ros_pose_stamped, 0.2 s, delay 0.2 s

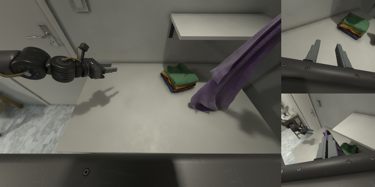R 402 -392 540, 61 74 -27, 77 -64 -1, 3. L 537 149 227, 62 -63 -47, -71 -70 0, 39. Base. Head 0 54. Camera 123 0 573, 58 0 -81, 0 -100 0
right_pose: {position: {x: 0.4018, y: -0.3915, z: 0.5403}, orientation: {x: -0.724, y: -0.337, z: -0.543, w: 0.261}}
right_gripper: {position: 0.0028}
left_pose: {position: {x: 0.5370, y: 0.1485, z: 0.2270}, orientation: {x: 0.791, y: -0.329, z: 0.476, w: 0.200}}
left_gripper: {position: 0.0395}
base: {forward: 0.0000, left: 0.0000, turn_left: 0.000}
head: {pan: 0.000, tilt: 0.951}

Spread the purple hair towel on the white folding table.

right_pose: {position: {x: 0.4039, y: -0.3772, z: 0.5543}, orientation: {x: -0.715, y: -0.347, z: -0.546, w: 0.266}}
right_gripper: {position: 0.0026}
left_pose: {position: {x: 0.5369, y: 0.1486, z: 0.2270}, orientation: {x: 0.791, y: -0.329, z: 0.476, w: 0.200}}
head: {pan: -0.001, tilt: 0.949}
